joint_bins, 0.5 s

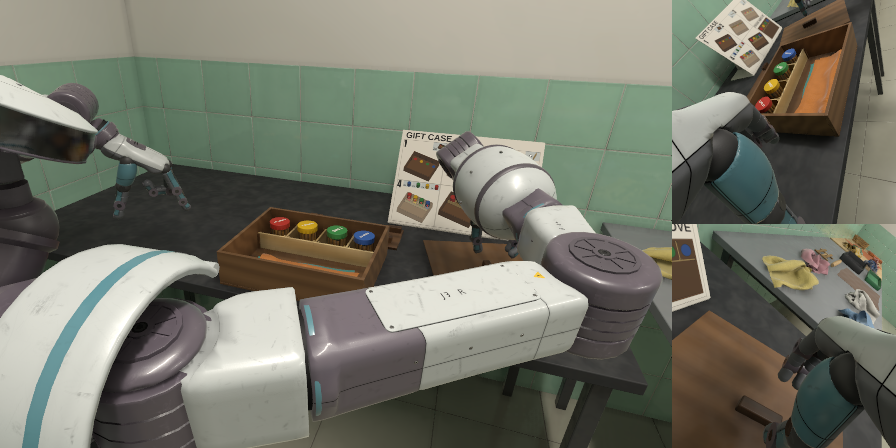R joints 134 66 -90 88 55 -101 97, 803 -608 874, 0 -1 -100, 18 -98 1, 55, tips 22 20 153, 30 95 155, 6 96 154. L joints 126 65 -67 127 95 -71 10, 612 162 957, 0 0 -100, -59 81 0, 84, tips 21 14 152, 21 -127 154, 9 -54 93. Torso joints 233. Base. Camera -124 -430 1334, 88 20 -43, 23 -97 3

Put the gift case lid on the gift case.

119 127 128 126 125 136 131 82 128 132 128 128 123 128 128 122 128 128 128 128 128 128 128 128 180 128 128 128 128 128 128 128 128 128 128 128 128 128
